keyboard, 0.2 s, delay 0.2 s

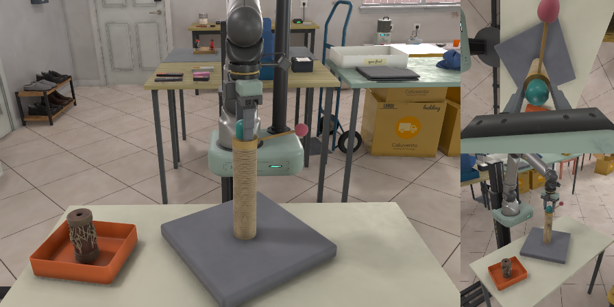R 27 321 846, 0 100 1, 24 1 -97, 51. Base. Camera 641, -1 41 91, 100 2 0

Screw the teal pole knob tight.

> q24
